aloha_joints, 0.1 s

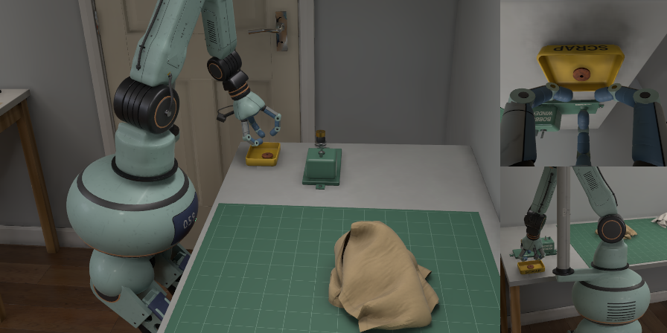R joints -76 21 139 -83 32 83, 150 336 841, 42 9 -90, 30 93 23, 36, tips 0 -26 132, 22 13 132, -22 13 132. Torso joints 215. Base. Camera 670 -1220 1549, -31 84 -44, 95 32 -5
[-1.324, 0.363, 2.428, -1.447, 0.561, 1.449, 0.25, 0.000, -0.026, 0.132, 0.022, 0.013, 0.132, -0.022, 0.013, 0.132, 0.215, 0.000, 0.000, 0.000]

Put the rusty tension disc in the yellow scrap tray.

[-1.326, 0.366, 2.418, -1.432, 0.563, 1.434, 0.25, 0.000, -0.025, 0.132, 0.022, 0.013, 0.132, -0.022, 0.012, 0.132, 0.215, 0.000, 0.000, 0.000]
